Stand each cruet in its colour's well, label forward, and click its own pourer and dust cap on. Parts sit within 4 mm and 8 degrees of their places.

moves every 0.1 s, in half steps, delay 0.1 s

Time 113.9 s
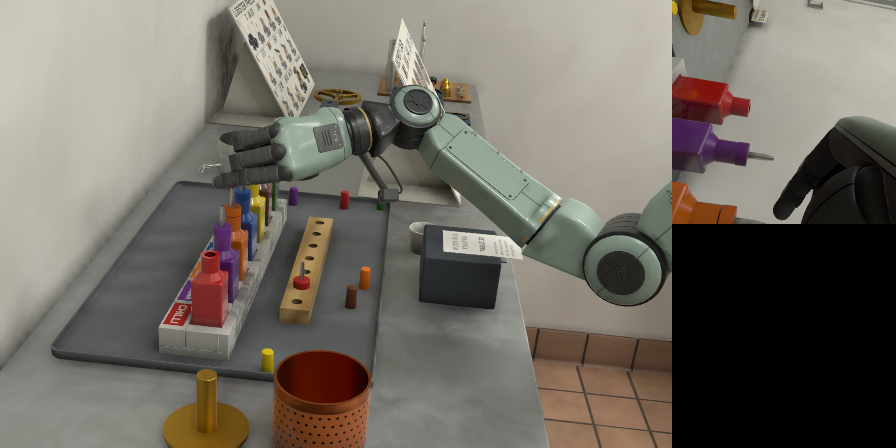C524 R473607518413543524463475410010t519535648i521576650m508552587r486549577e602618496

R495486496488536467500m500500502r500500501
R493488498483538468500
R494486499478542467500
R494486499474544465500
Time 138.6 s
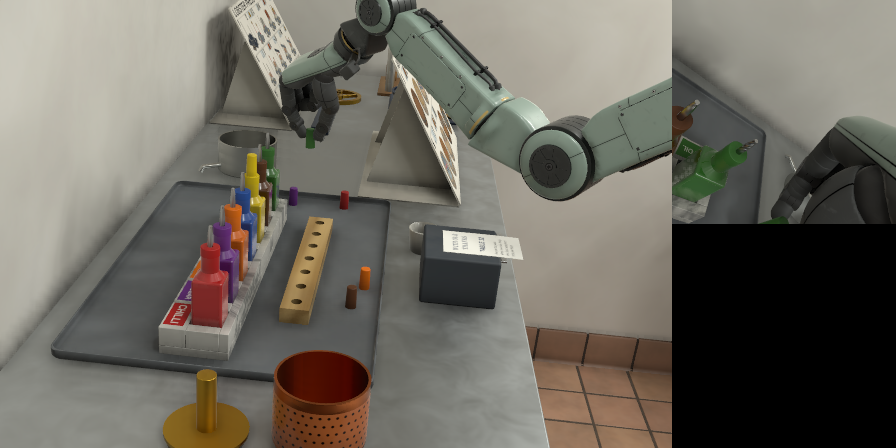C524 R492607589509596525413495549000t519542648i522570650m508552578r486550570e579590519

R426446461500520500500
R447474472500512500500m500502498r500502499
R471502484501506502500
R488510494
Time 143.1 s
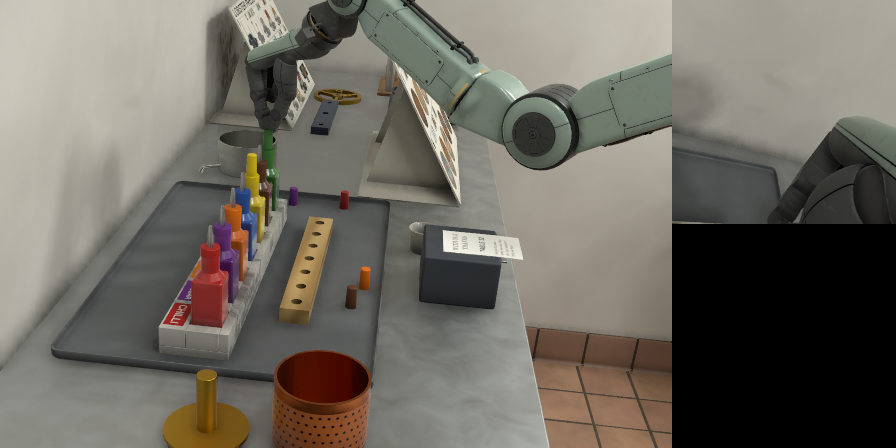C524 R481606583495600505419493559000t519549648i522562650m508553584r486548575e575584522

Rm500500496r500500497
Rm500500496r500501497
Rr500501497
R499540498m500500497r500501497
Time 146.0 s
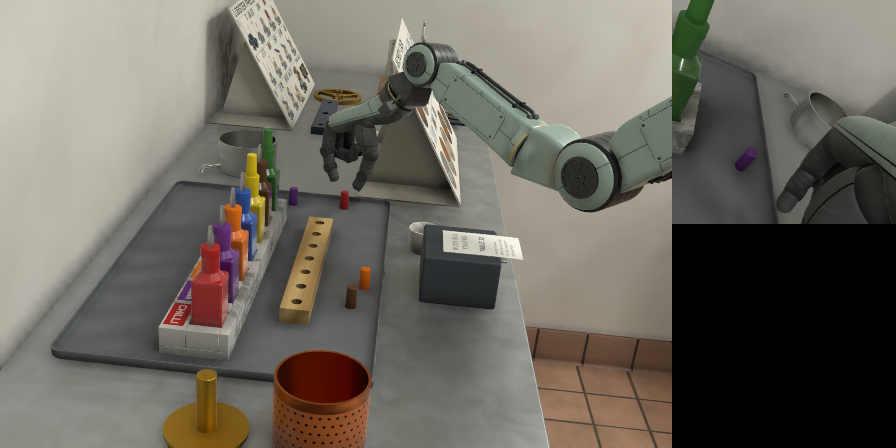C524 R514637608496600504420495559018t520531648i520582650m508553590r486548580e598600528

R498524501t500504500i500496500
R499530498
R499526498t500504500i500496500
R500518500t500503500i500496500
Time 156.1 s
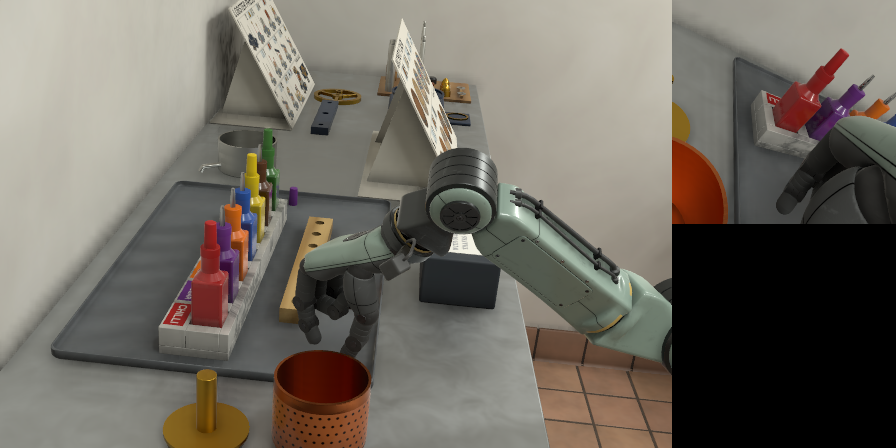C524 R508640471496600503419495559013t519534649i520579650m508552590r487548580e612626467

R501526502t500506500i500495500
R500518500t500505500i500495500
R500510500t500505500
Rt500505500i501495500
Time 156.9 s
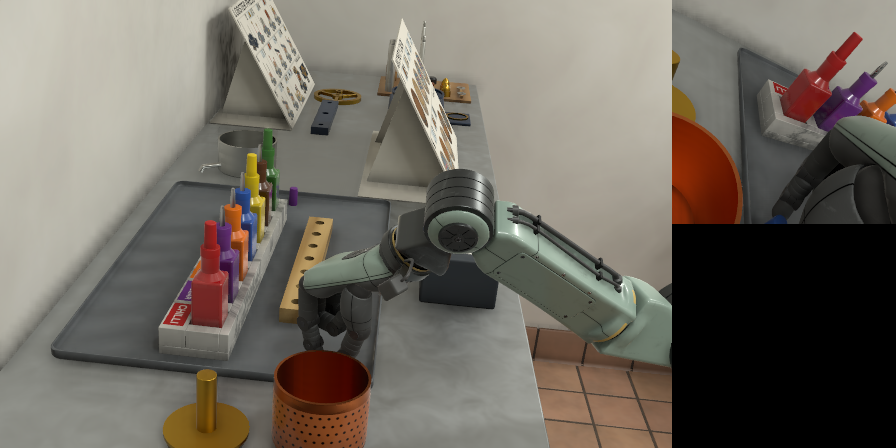C524 R508644471496600503419495559001t519542649i521572650m508553590r487548580e614626467

Rt501511496i501490497r500500496
R500496500m500500496
R498478504m500500496r500500496
R492456513m500500496
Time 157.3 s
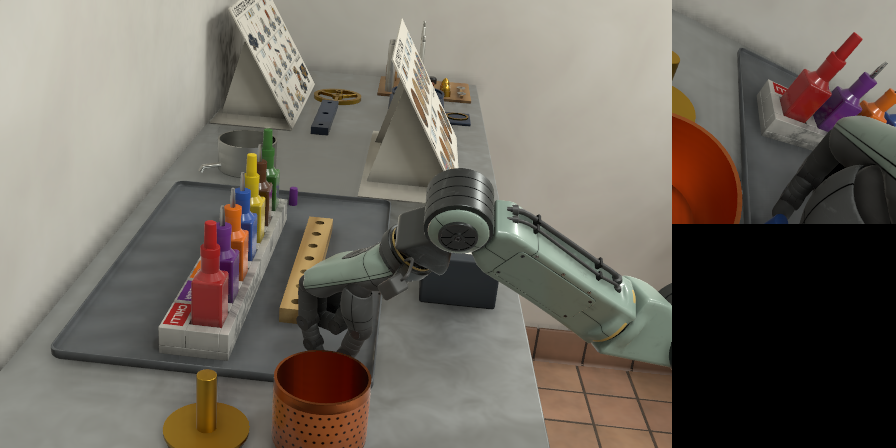C524 R508642472496600503419494559000t519544648i521572650m508553585r487548575e613626467

R478440541m500500496r500500497
R466432568m500500496r500501497
R456432585
R452436593500502500500m500500497r500501497
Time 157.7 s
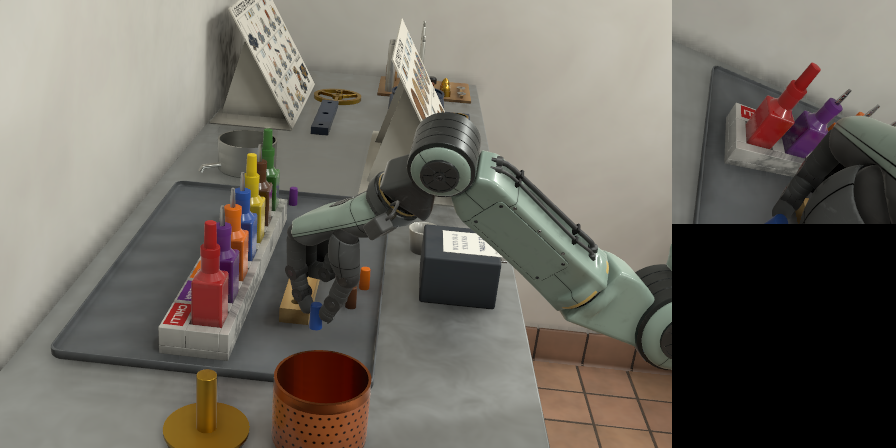C524 R501628485496600503419495559000t519544648i521572650m508553580r487549571e601621471

R452440596m500500497r500501497
R451440594
R451438594m500501498r500501498
R452438596
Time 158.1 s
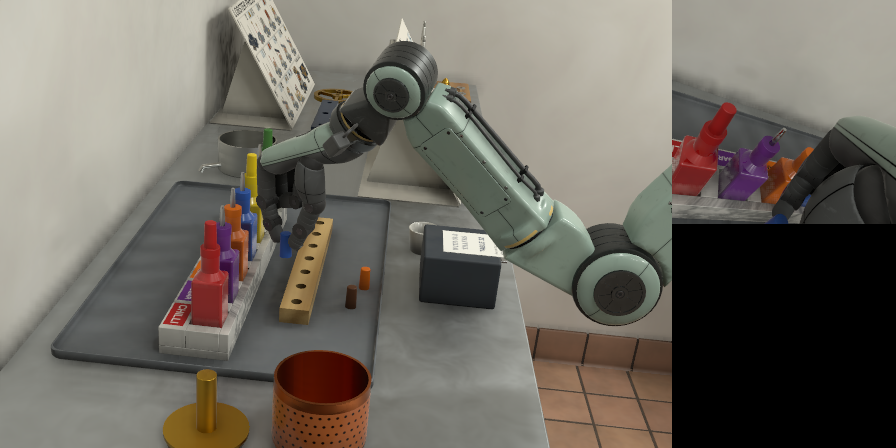C524 R490614506496600503420495559000t519544648i521572650m508553577r486550568e586612480

R452440596
R452442593
R454448589
R458458581
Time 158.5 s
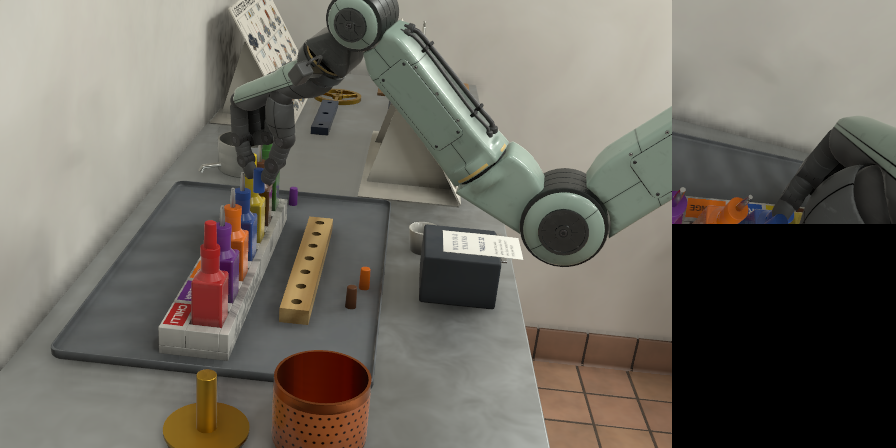C524 R480602527497600503420495559000t519544648i521572650m508554576r486551568e574599493

R472486556
R484508529
R493512510
hold
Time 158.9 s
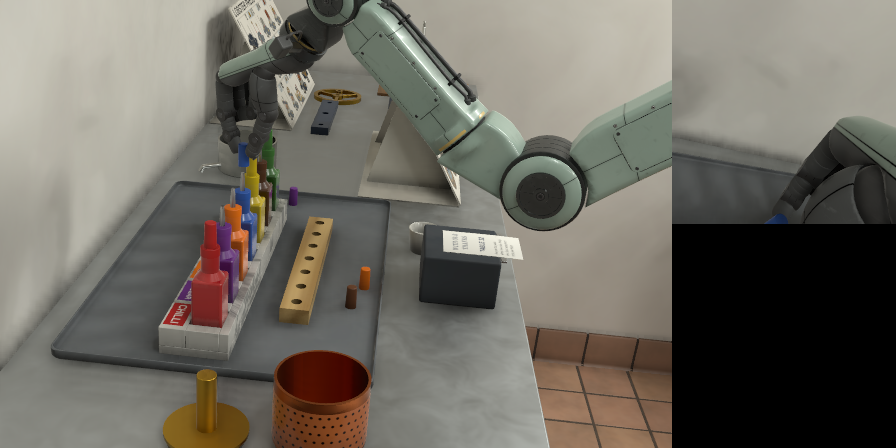C524 R475601536496600503420495559000t519544648i521572650m508554576r486551568e571594497

R500502497
hold
hold
hold
R502508499
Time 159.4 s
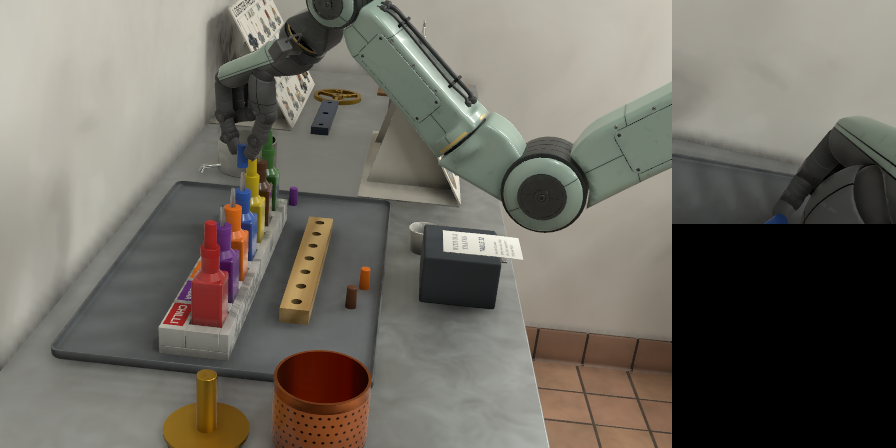C524 R475601536496600503420495559000t519544648i521572650m508554576r486551568e572595497

R503516498
R503526498
R500532497
R499532498
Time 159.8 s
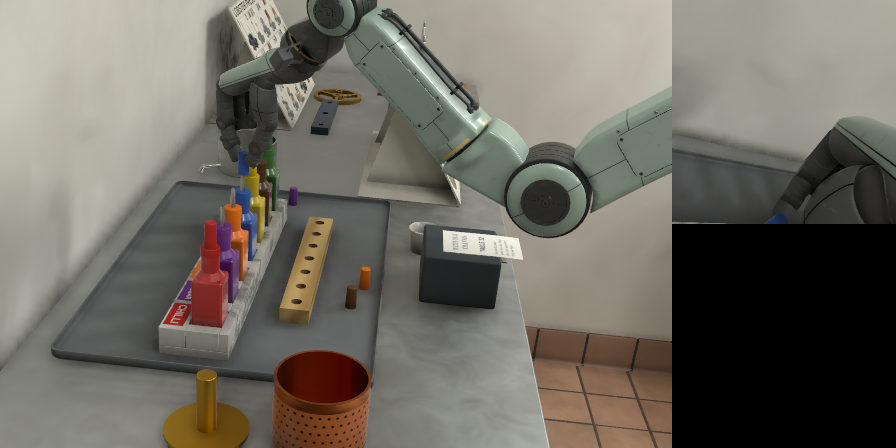C524 R476605535496600503420495559000t519544648i521572650m508554576r486551568e574597496

R502526499
R502514499
hold
Rt502508498i502490497r500501500
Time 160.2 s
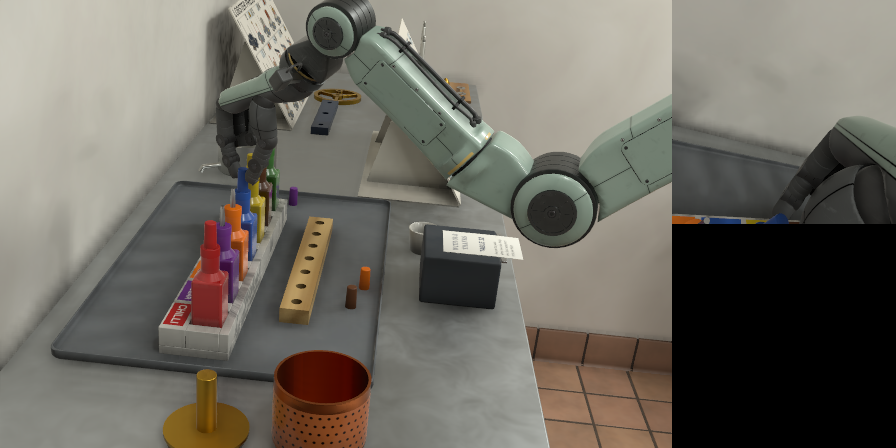C524 R476609535495600503420494559000t519544648i521572650m508554576r486551568e575599496

hold
Rt501506498i501492497
R500500500t500502499i500498499
Rt499500500i500501500r500499500
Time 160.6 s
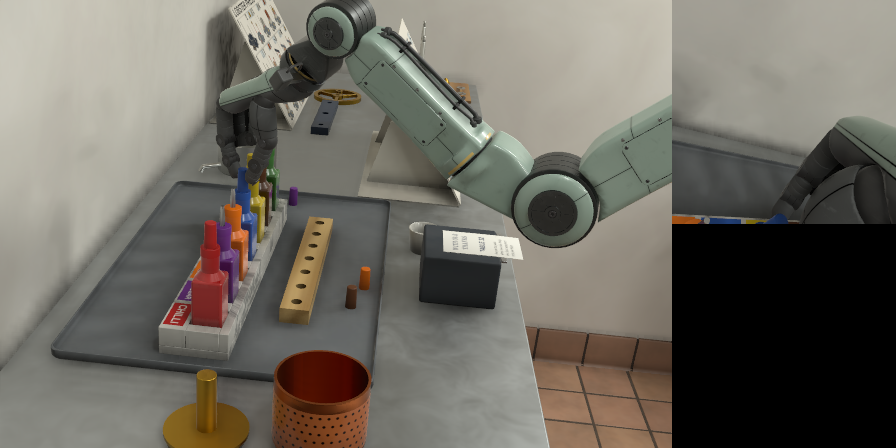C524 R476609535496600503420494559001t520543648i521571650m508554576r486552568e575599496

hold
Rt500499500i500501500
Ri499501500
Rt500497500i499503500
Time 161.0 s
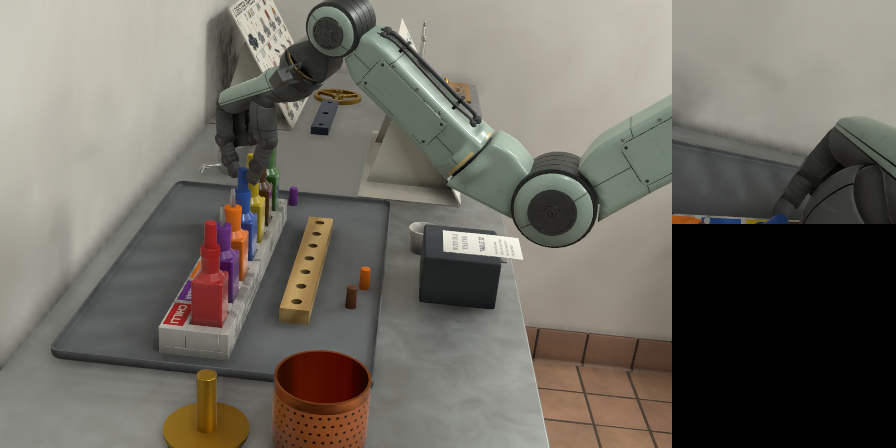C524 R476609535496600503420495559003t519542649i521573650m508554576r486551568e575599496

Rt500496500i499505500
Rt500496500i499503500m500500501r500500501
R500496500t500502500i500498500m500498513r500498512
R500478500t500505500i500495500
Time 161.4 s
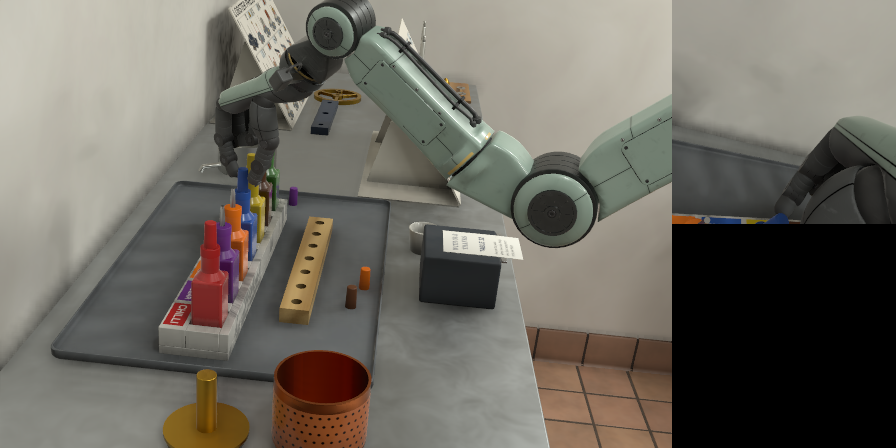C524 R476610535496600503420495559009t519538648i520578650m508554577r486550568e575599496

R498462501
R497468502t500504500i501495500
R495484504t500504500i501495500
Ri501495500
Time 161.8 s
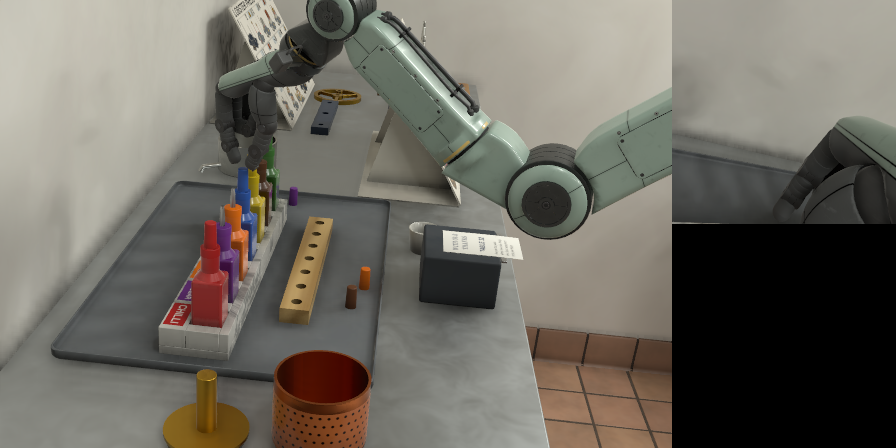C524 R475604535496600503420495559000t519544649i521572650m508552589r486549580e572596497

R497500500t500504500i500495500
Rt500504500i500495500
R502502499t500504500i500495500
Rt500502499i500496499
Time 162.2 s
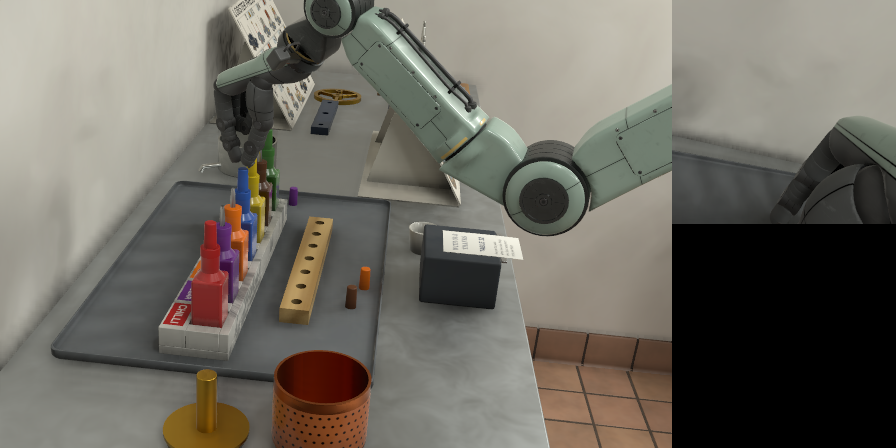C524 R475603535496600503420495559000t520548649i522566651m508552589r486549580e572596497

R500504500t501511496i502488496m500500498r500500498
R498504501t501513496i502486495m500500496r500500496
R500508500t501505499i501496499
R500514500t500503499m500500496r500500496
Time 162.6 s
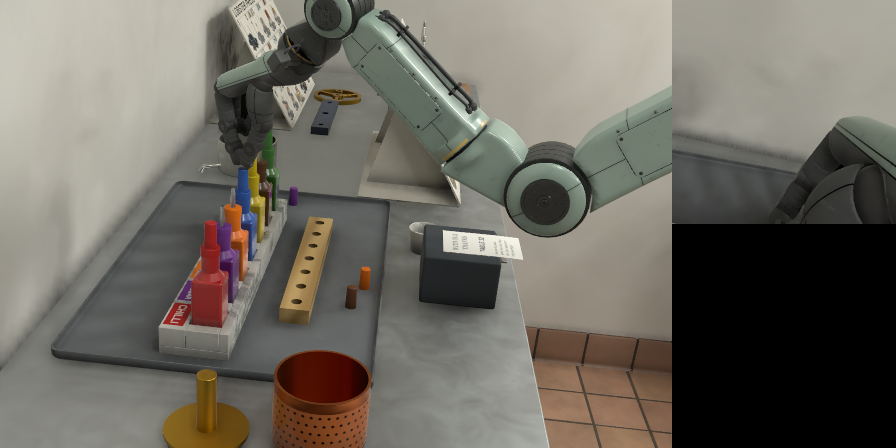C524 R475604535496600503420494559000t519549648i522563650m508552586r487549577e573596496

R502522499i501497499m500500496r500500497
R502530499t501507497i501492497r500501497
R500538500499500498500t502516494i503482493m500501498
R498540501t503518494i504479492m500501498r500501498
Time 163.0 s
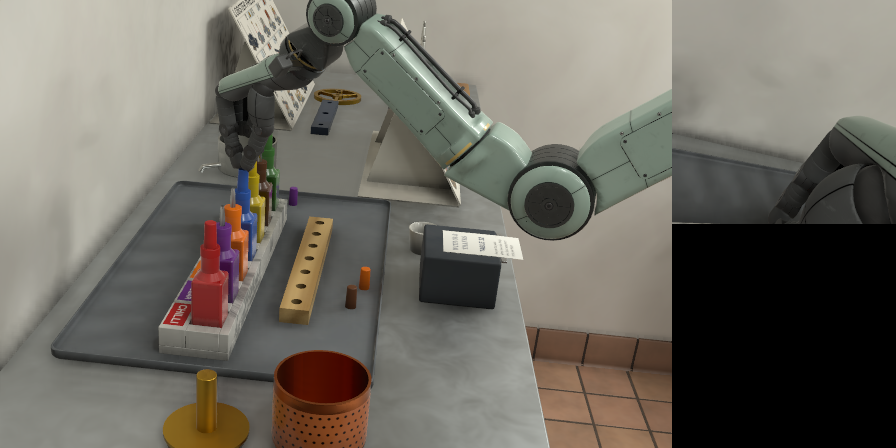C524 R475606535494600504420493559000t519551647i522565651m508552582r486549573e574597496

Rt503518493i504478491m500501497r500501498
Rt502518493i500478490r500501497
Rm500500498
Rt511513496i502480491m500500498r500501498
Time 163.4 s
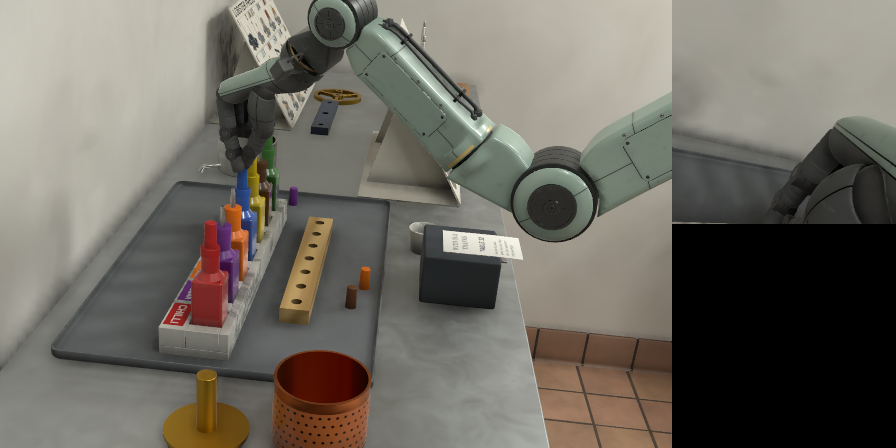C524 R475606535494600504420493559000t509558644i524560649m508554579r486551570e574597496

R498530501
R497516502t511504499i501491495m500499501r500499502
R497496502t508483504i498514502m500499506r500498507
R501474502t506471505i496528503m500498509r500498509
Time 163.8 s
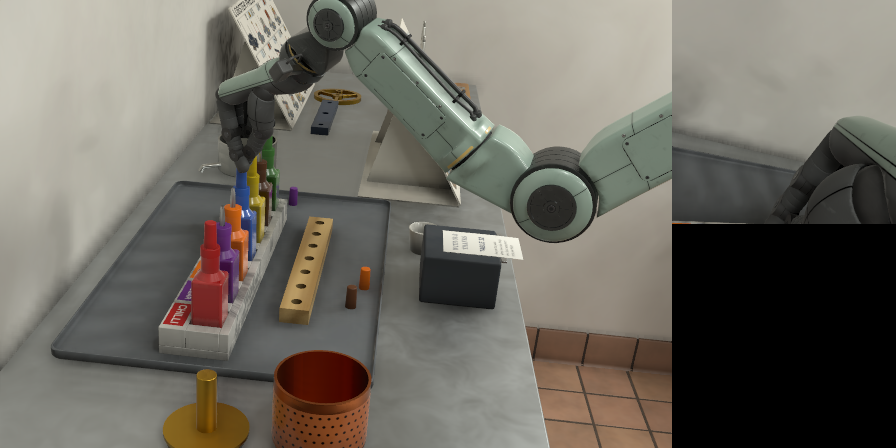C524 R475606535495600504420494559000t511561643i525553647m508554579r486551569e574597496

R514458499t507472505i496529504m500500505r500498508
R556478495m500500506r500499505
R597512493t503491501i498508501m500500503
R613548491t502497501m500500503
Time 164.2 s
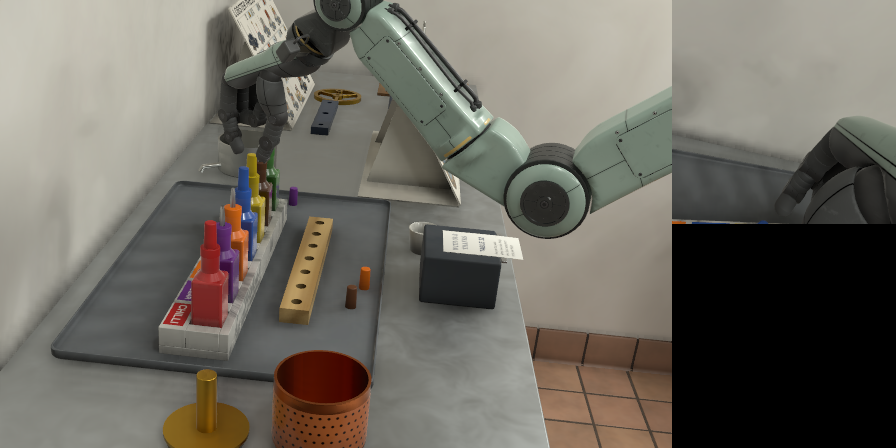C524 R483602535495600503420494559015t518532648i521581650m508553588r487548580e579602496

R611568492
R608580491
R606586491
R592592493
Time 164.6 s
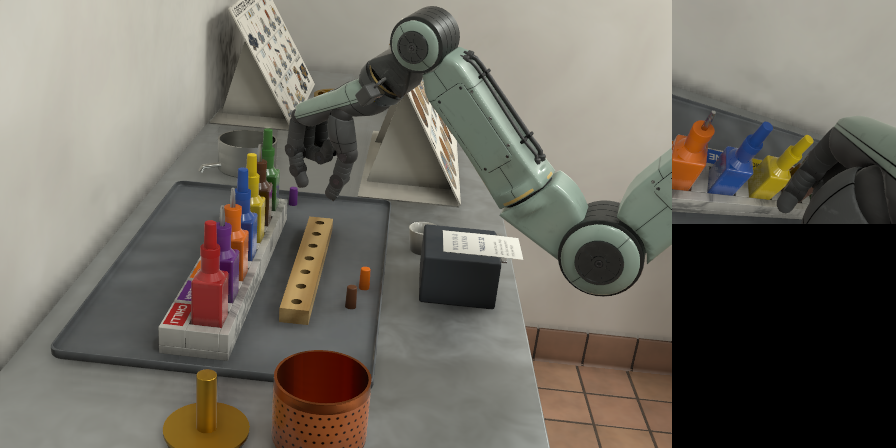C524 R507617533495600503420494559018t519530649i520582650m508553589r487548580e601619491

R574594495
R543578498
R518558497
R504532499
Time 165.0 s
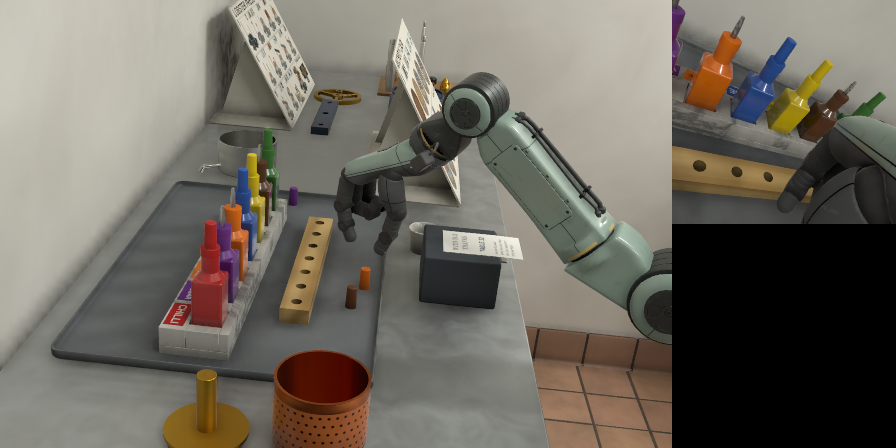C524 R521634532495600503420494559018t519530649i520582650m508553589r487548580e617626485

hold
hold
hold
R500512500t500505500i500497500
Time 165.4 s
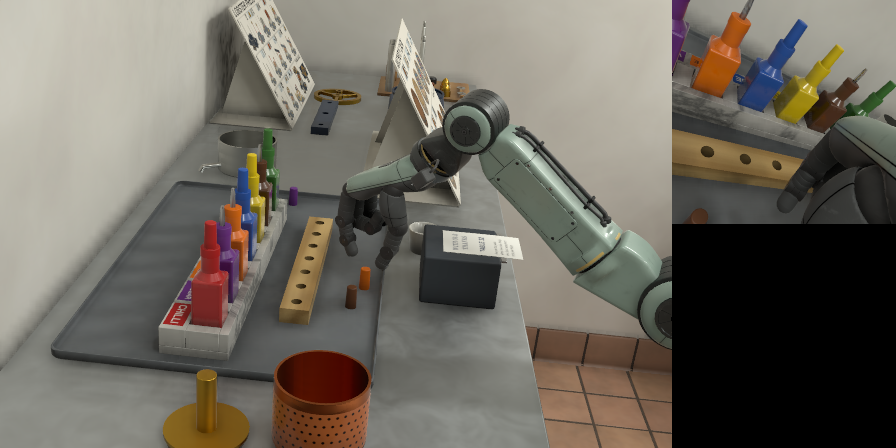C524 R521637532496600503420495559018t519530649i520582650m508553589r487548580e617626485

R498524501t500507500i500495500
R500530500
R500526500t500505500i501495500
R500518500t500505500i501495500
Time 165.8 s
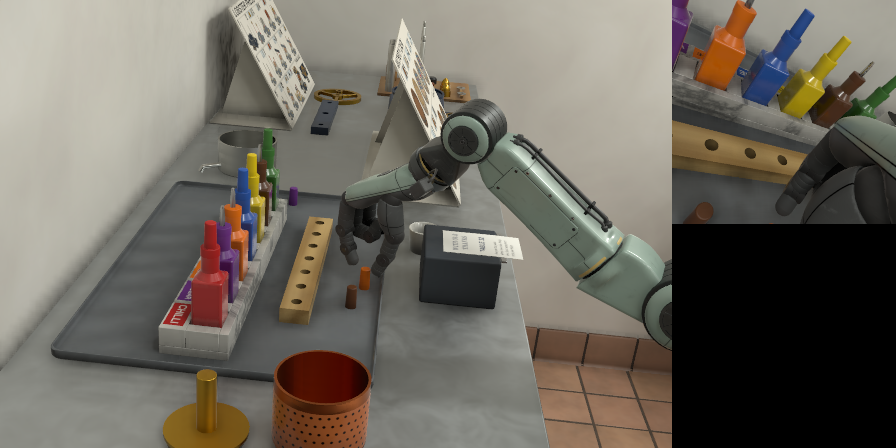C524 R521642532496600503420495559010t519537649i520578650m508553589r487548580e619627484

R500510500t500505500i501495500
Rt500505500i500495500
Rt500505500i500495500
Rt500502499i500499499
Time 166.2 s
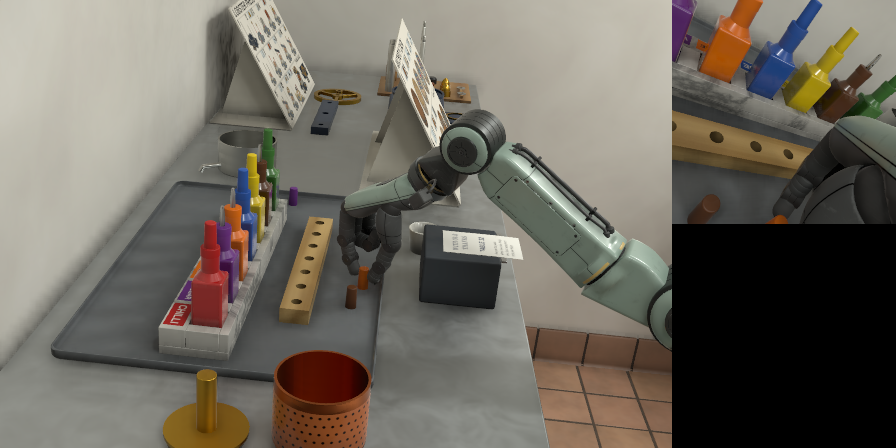C524 R521644532496600503420495559002t520542649i521573650m508553589r487548580e620627484

Rt500505498i501495498m500500499r500500498
Rt501509497i502492497m500500496r500500496
Rt501510497i502490497
R499496498m500500496r500500496
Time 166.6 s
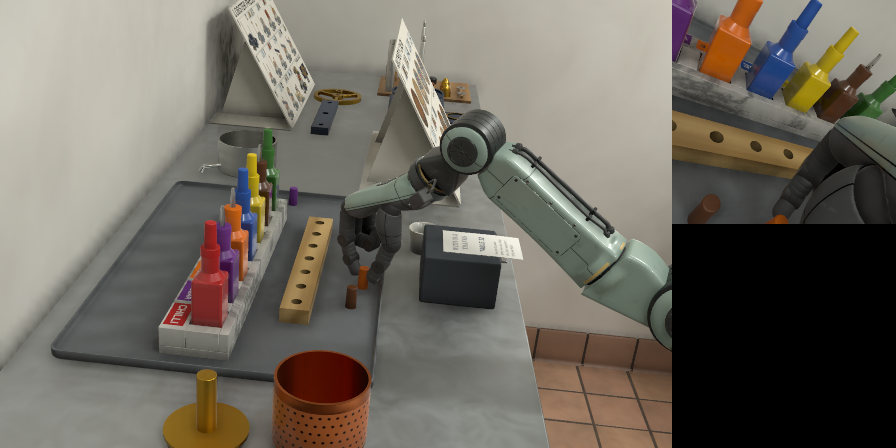C524 R521644532496600503420495559000t520543649i522572650m508553587r487548577e620627484

R490478497m500500496r500500497
R476454495m500500496r500500497
R446430488m500500496r500501497
R419416478
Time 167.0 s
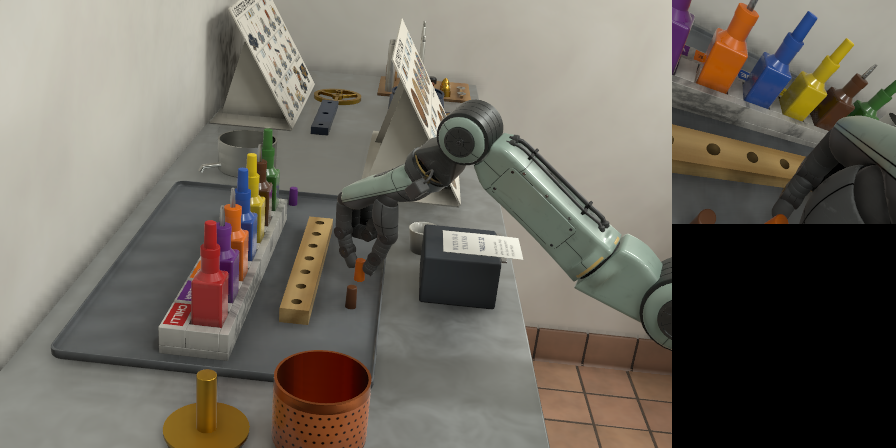C524 R517637531496600503420495559000t520543648i522572650m508553582r487548573e612624486

R406412475m500500496r500501497
R404410475
R404408475500498500500m500500497r500501497
R404410475m500501498
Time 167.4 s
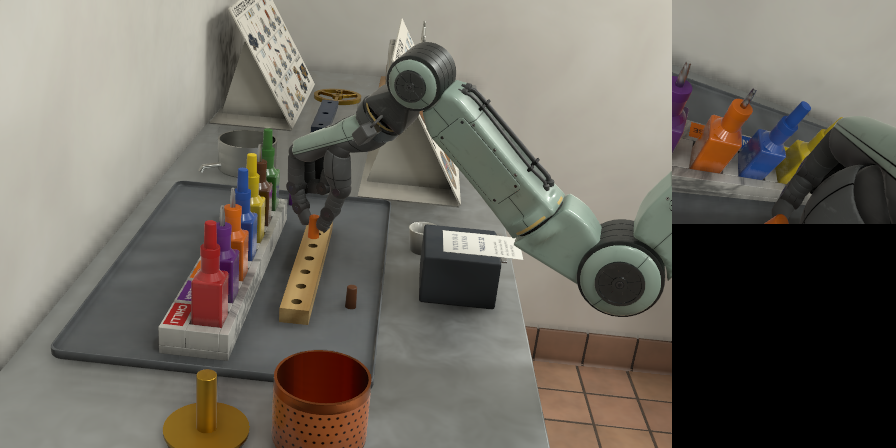C524 R496617525496600503420495559000t520543648i522572650m508553578r487549570e588611489

R406418475
R416428478m500501499r500502499
R438460484
R463494490
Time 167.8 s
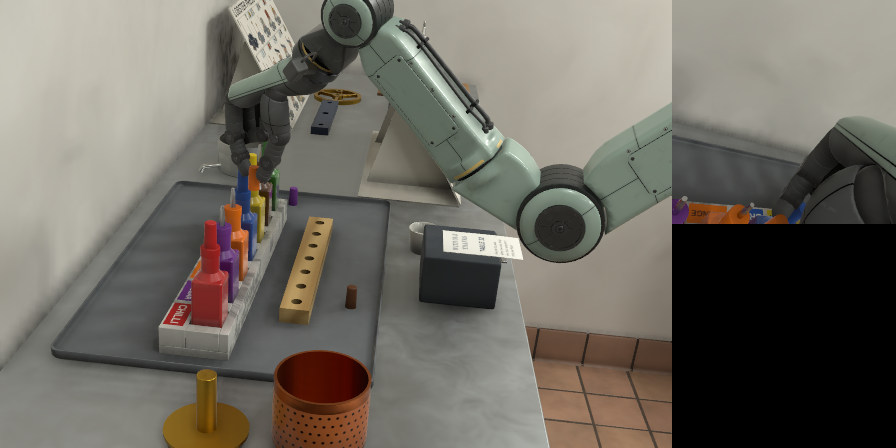C524 R477600520497600503419496559001t520543648i522572650m508554576r486551568e571596489

R484508495
hold
hold
hold
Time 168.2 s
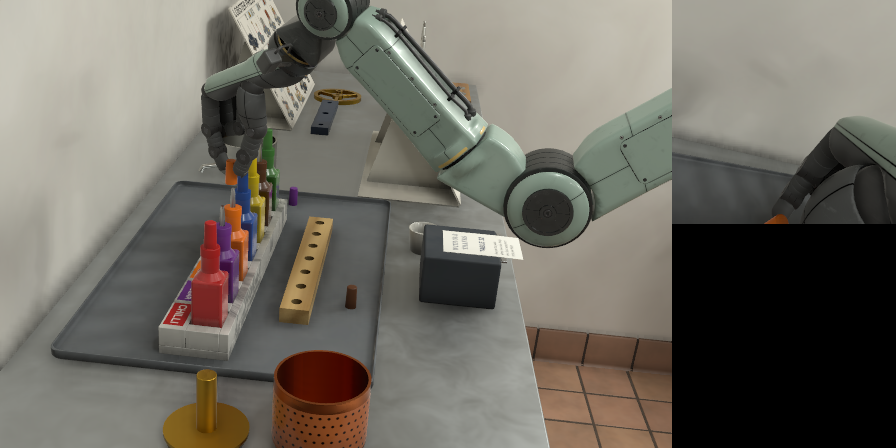C524 R473601519496600503419495559001t520543648i522572650m508554576r486552568e570596489

R503502500
R506504501
R506508501
R503514500
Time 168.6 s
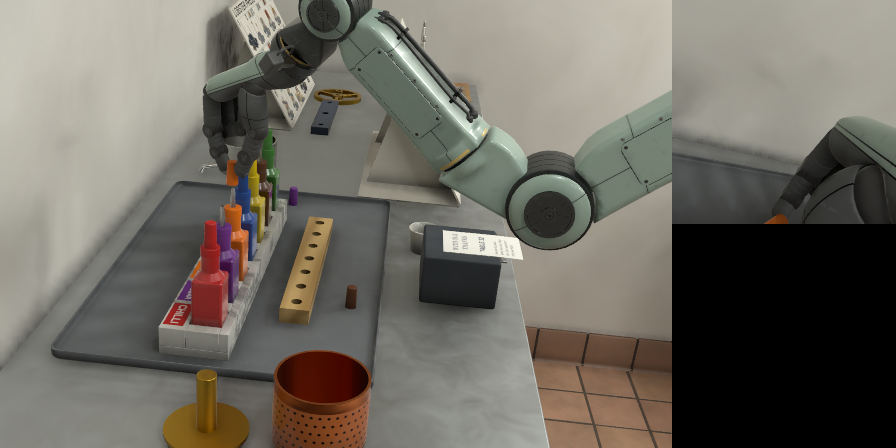C524 R474602519496600503419495559001t520543648i522572650m508554576r486552568e571597489

R500524500
R500532500
R499530498
R499524498
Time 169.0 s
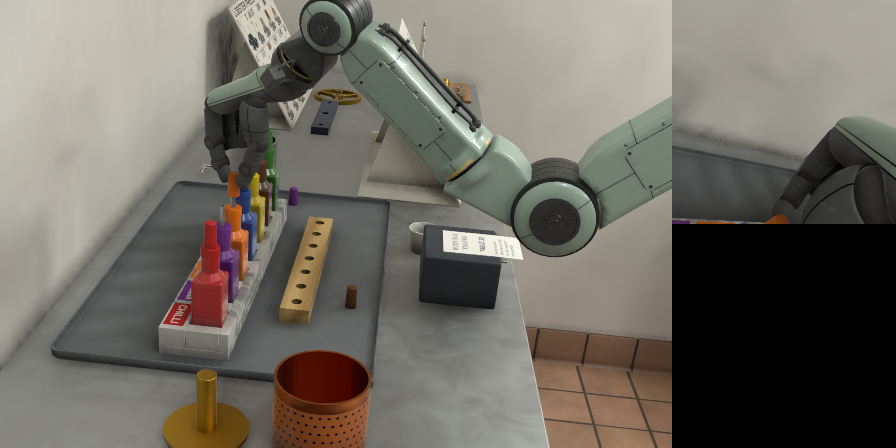C524 R474607519496600503419495559001t520543648i522572650m508554576r486552568e574599488

R502514499
hold
R500502500
hold
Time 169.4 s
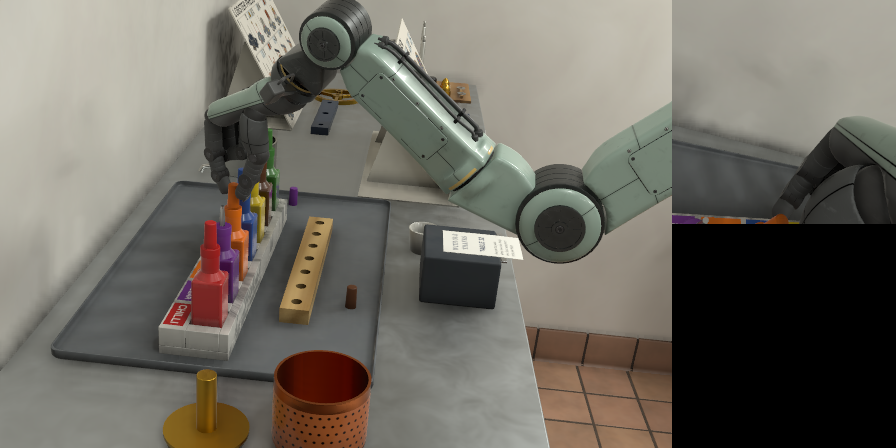C524 R474609519496600503419495559000t520544648i522572650m508554576r486552568e574600488

hold
Rt501506498i501493498
R500500500t500502499i500498499
Rt500499500i500501500
hold
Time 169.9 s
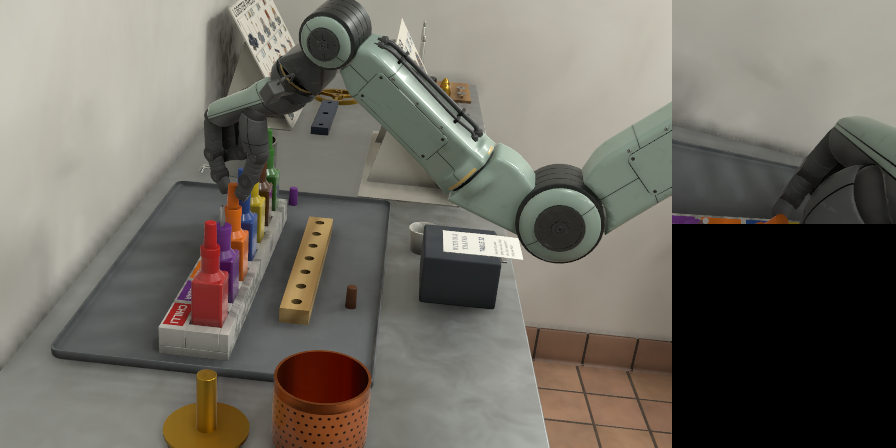C524 R474609519496600503419495559002t520543648i522572650m508554576r486552568e574600488

Rt500499500i500501500
Rt500499500i500501500
Rt500497500i500503500
Rt500497500
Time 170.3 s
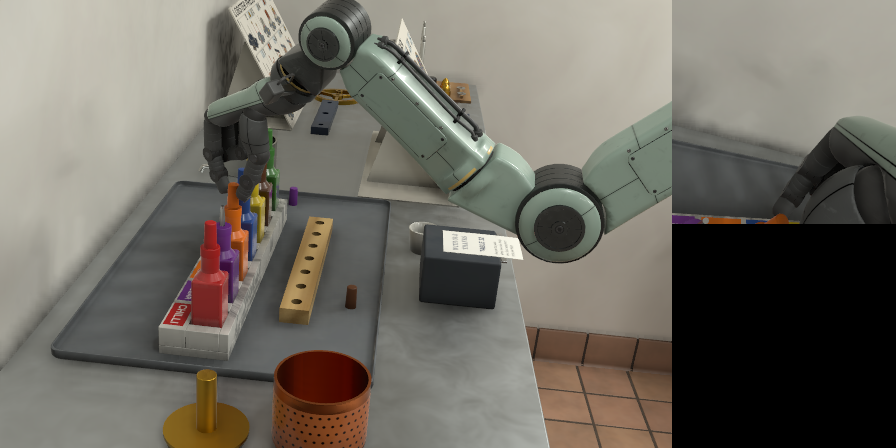C524 R474610519496600503419495559004t520541648i522574650m508554576r486552568e574600488

R500496500t500501500i499500500m500498514r500496512
R500478500t500504500i499497500
R500462500
R497468502t500504500i500496500
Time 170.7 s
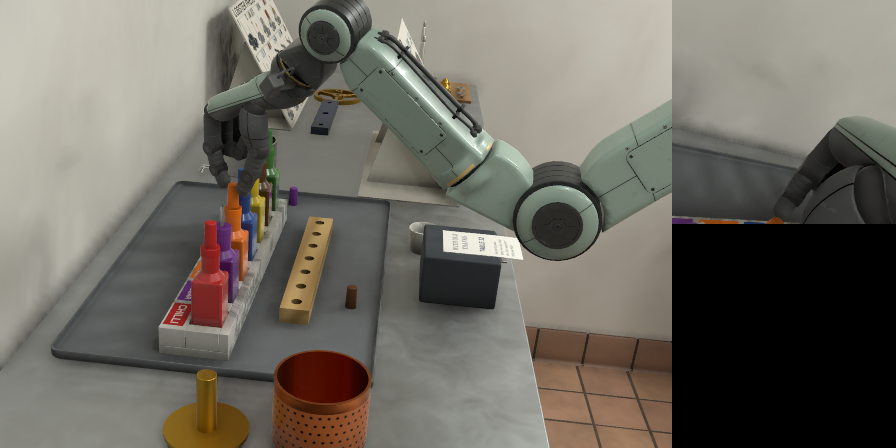C524 R474605519496600503419495559001t520543648i521574650m508552589r487548579e573598488

R495484504t500504500i501496500
Ri501496500
R498502501t499504500i500496500
R500504500t499504500i500496500
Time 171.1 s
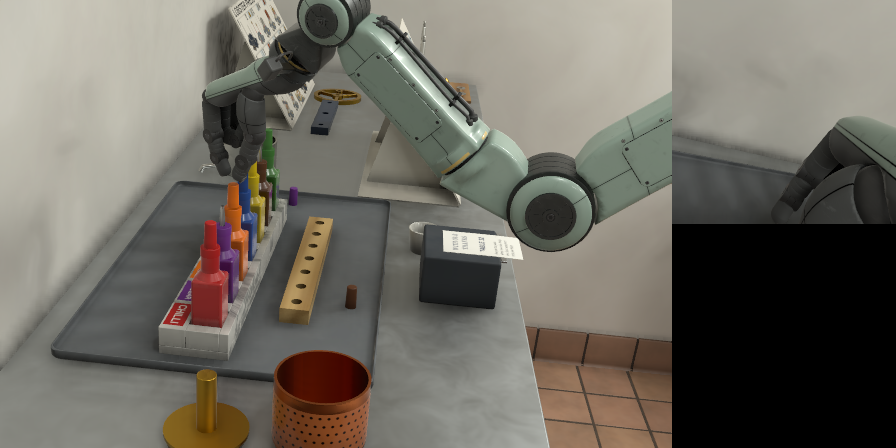C524 R473603520496600503419495559000t520547649i522569650m508552590r487548580e571597489

Rt500504500i500496500
R500502500i500496500
R500502500i500495500
R500504500t501505498i501495498m500500499
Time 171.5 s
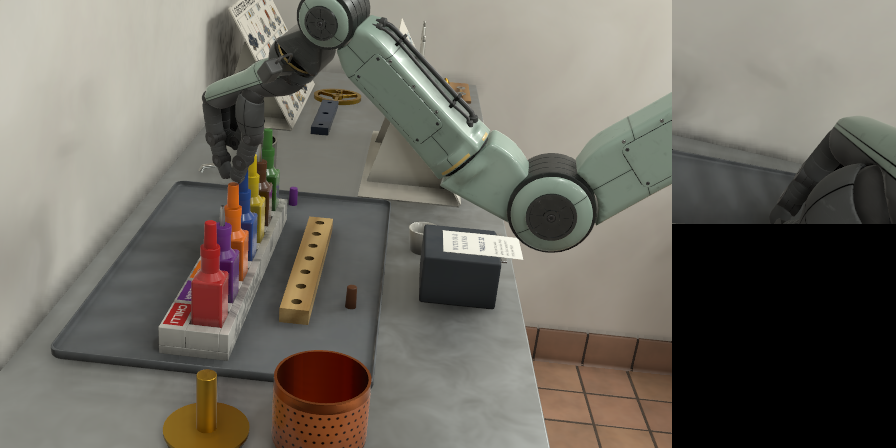C524 R473604520496600503419495559000t519549649i522566651m508552590r487548580e572597489

R500506500t502516494i503485494m500500497r500501497
R500514500t501510497i502492497m500499496r500500496
R502522499t500504499i500496499m500500496
R502528499i500497499m500500496r500500497
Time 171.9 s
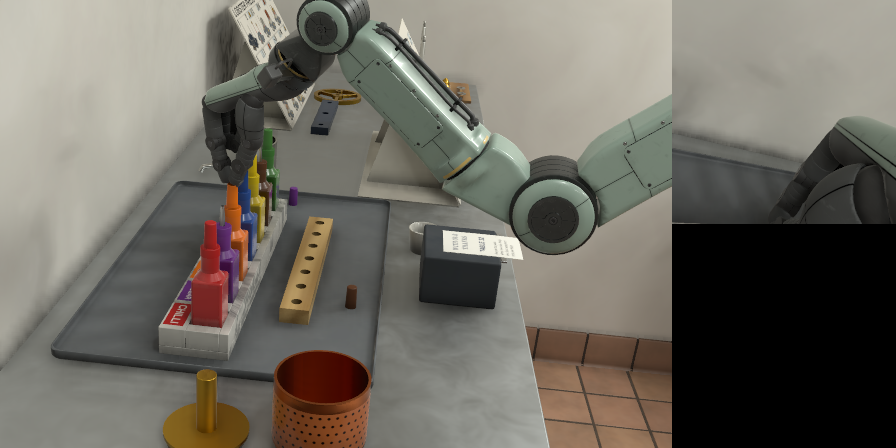C524 R473605520495600503419494559000t519552648i523566651m508552586r487548576e572598488

R500536500t502512496i502487495m500500496r500501497
R497536502t502508498i502490497m500500497
Rt501506499i501491497m500500499
Ri501490497
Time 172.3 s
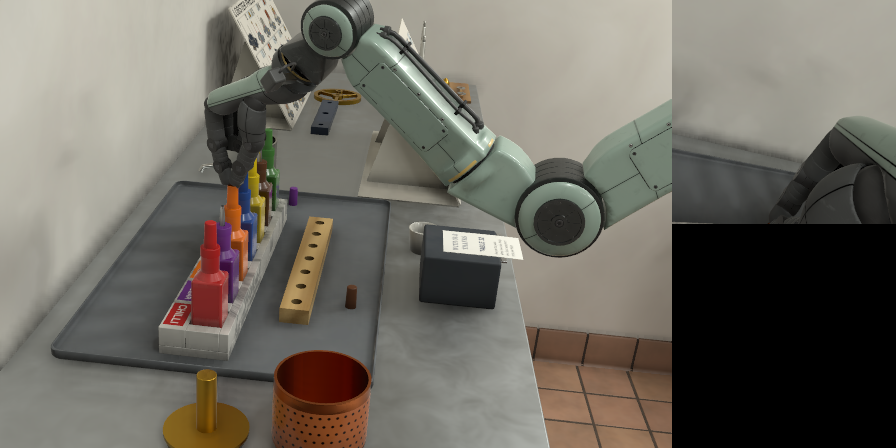C524 R473606519494600503419493559000t519553648i522567651m508552582r486549573e573598488

Rt502507498i502489496
R497532502i502488496
R497518502t502500499i501494497m500500502r500500502
R497498502t501487501i499506499m500500505r500499504
R502478503t501479501i498514500m499500507r500499506
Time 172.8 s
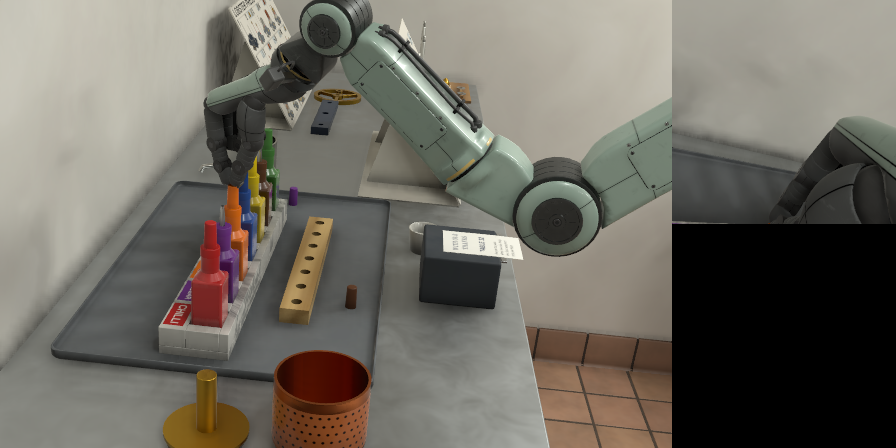C524 R473605520496600503419495559000t519550648i522567650m508552584r487549575e572598488

R517462500t500480501i498515500
R559478496
R597514493
R607550493
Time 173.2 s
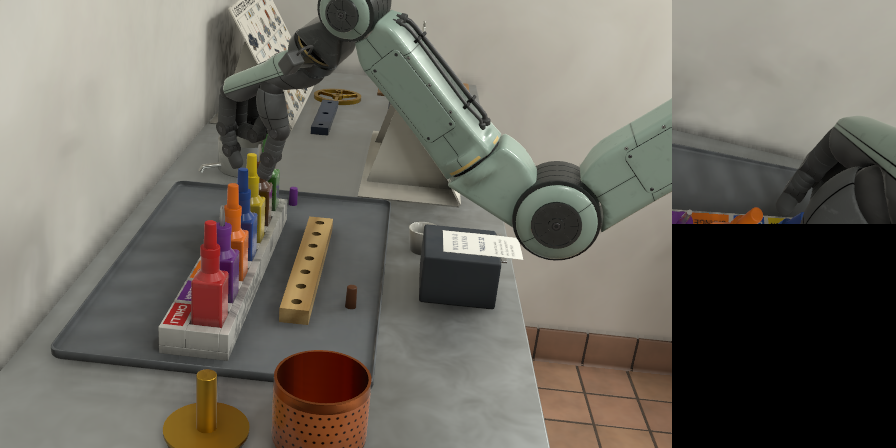C524 R485602519495600503419494559016t519531649i520581650m508552590r487548579e578604488

R604572495
R600586493
R595590494
R579594496
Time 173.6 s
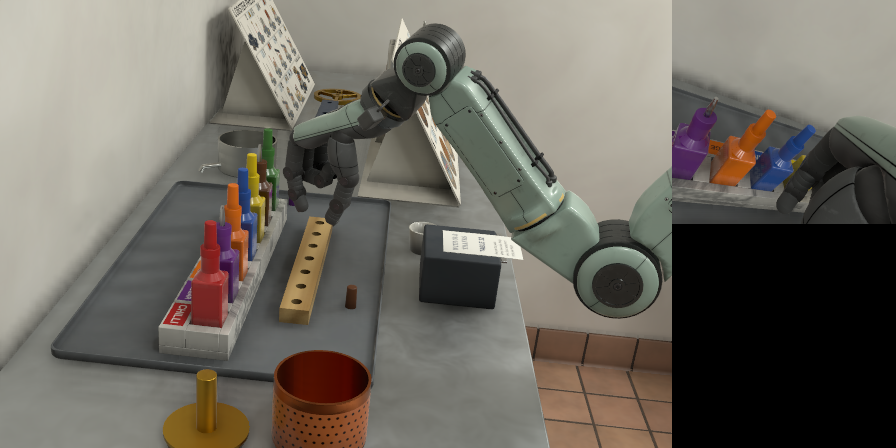C524 R507620518495600503419494559017t519531649i520581650m508552590r487548579e600620484

R559594496
R533576498
R514552499
R504526499
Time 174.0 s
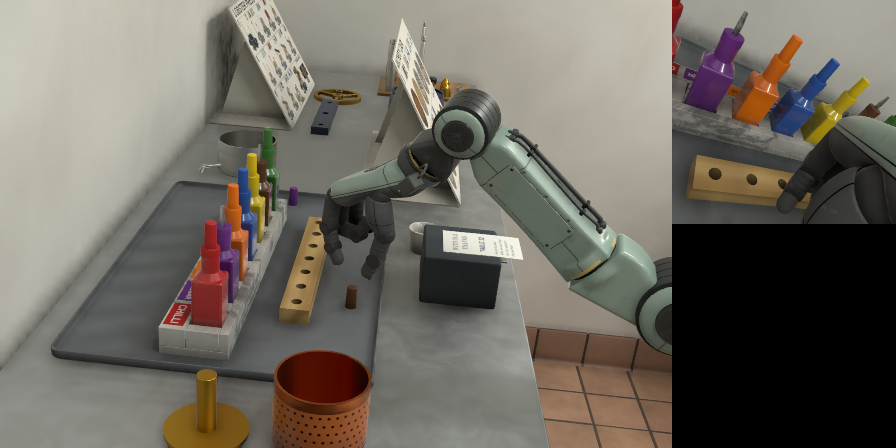C524 R516636517496600503419495559017t519531649i520581650m508552590r487548579e615626481

hold
R500500500
hold
R500502500t500504500i500499500
R498512501t500507500i500496500
R498524501
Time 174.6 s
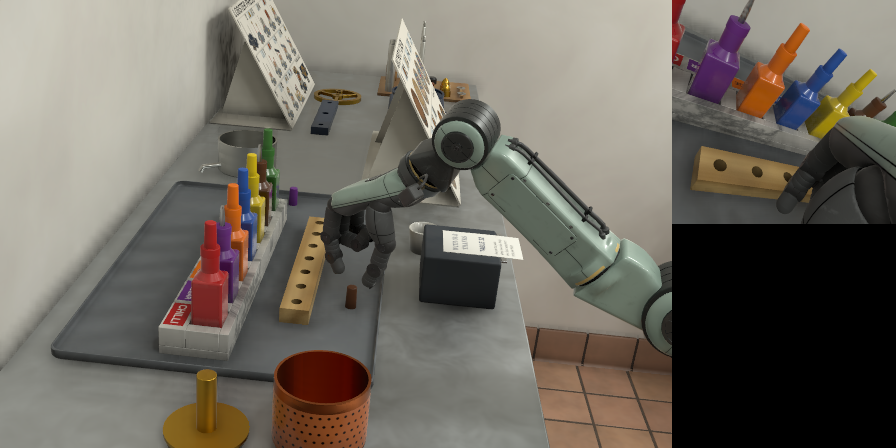C524 R516638517496600503419495559015t519532649i520581650m508552590r487548579e616627481

R500528500t500505500i500496500
R502526499t500505500i500496500
R499518498t500505500i500496500
R499510498t500505500i500496500
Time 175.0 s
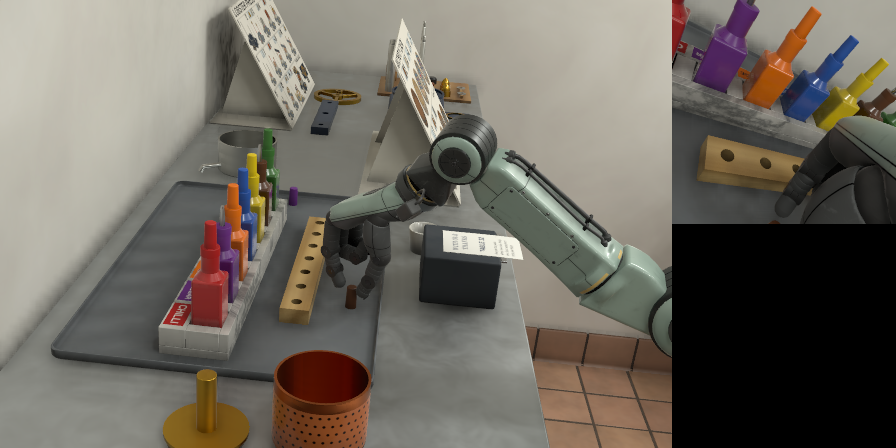C524 R516643517496600503419495559006t519539649i521576650m508552590r487548579e618627480

Rt500505500i501496500
Rt500505500i501496500
Rt500502499i500498499
Rt501506498i501494498m500500498r500500498
